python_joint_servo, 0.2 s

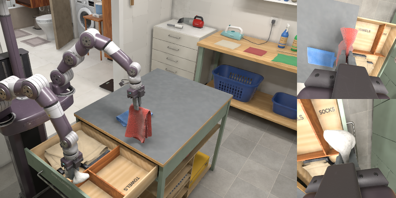R joints -15 50 10 97 0 23 15, 462 -84 893, -1 0 -100, 0 -100 0, 18. L joints 21 35 -5 96 4 46 -24, 504 348 1094, 14 0 -99, -1 -100 0, 10. Torso joints 777. Base. Camera 1283 -611 1911, -50 69 -52, 79 61 4
right.servo_j([-0.256, 0.867, 0.178, 1.692, -0.006, 0.408, 0.265])
right.gripper.move(0.018)
left.servo_j([0.368, 0.613, -0.081, 1.674, 0.068, 0.804, -0.426])
left.gripper.move(0.010)
torso.move(0.777)
base.move(0.000, 0.000, 0.000)

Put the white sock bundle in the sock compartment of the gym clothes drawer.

right.servo_j([-0.256, 0.867, 0.179, 1.692, -0.007, 0.407, 0.260])
right.gripper.move(0.010)
left.servo_j([0.368, 0.612, -0.081, 1.676, 0.067, 0.802, -0.425])
left.gripper.move(0.006)
